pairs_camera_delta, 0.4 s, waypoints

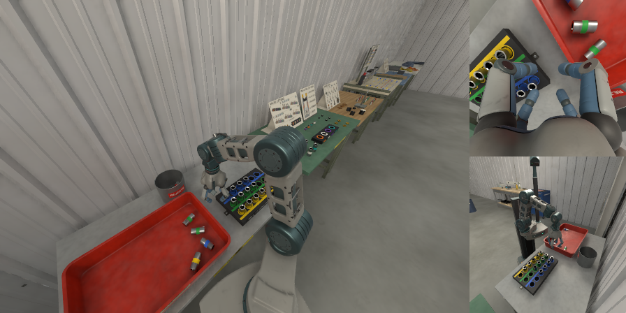R -90 178 742, 1 78 63, -79 -38 48, 60, tips 0 -40 157, 40 0 157, 0 39 157, -39 0 157. Base. Camera 1561, 0 -78 -63

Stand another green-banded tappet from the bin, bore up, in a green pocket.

position x=-110 y=+67 z=-19 rotation rx=+0.0 ry=+20.5 rz=+16.6 grip=-1 thumb thumb_x=+0 thumb_y=+0 thumb_z=+0 index index_x=+0 index_y=+0 index_z=+0 middle middle_x=+0 middle_y=+0 middle_z=+0 ring ring_x=+0 ring_y=+0 ring_z=+0 | base forward=+0 left=+0 turn_left=+0.0
